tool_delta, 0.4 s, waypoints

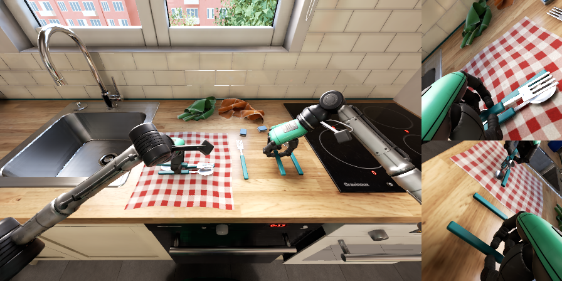R 221 412 355, 3 100 0, -100 3 0, 4, tips 18 33 107, 18 58 107, 7 45 62, -10 43 56, -22 42 51. L -96 402 309, 0 100 -1, 0 -1 -100, 3, tips 18 -34 106, 19 -58 108, 7 -45 62, -10 -43 56, -22 -42 51. Base. Head 0 39. Camera 590, 0 69 73, 100 0 0

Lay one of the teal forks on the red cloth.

R500500500500500500496t500506498i501491494m500499501r500500500l501499501 L497521523499500500498t500493497i501508496m500500500r500500500l500500500 E501500
